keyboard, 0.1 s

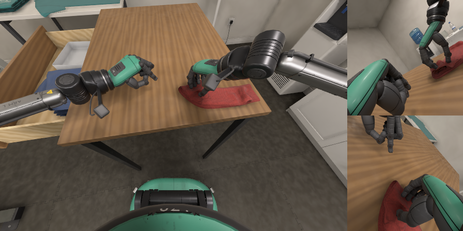R 81 321 297, -5 100 7, -57 -9 81, 29, tips 15 25 124, 21 69 125, 4 68 125, -12 68 121, -28 70 109. L -68 294 323, 58 70 41, -57 71 -41, 0, tips 21 -44 81, 17 -48 125, 6 -44 74, -10 -40 66, -22 -39 60. Base. Head 0 46. Camera 1184, 0 86 51, 100 0 0

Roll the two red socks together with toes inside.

R> d1 s1 x8 thumb 0 1 0 index 0 -1 0 middle 0 -1 0 ring 0 -2 0 little 0 -2 0
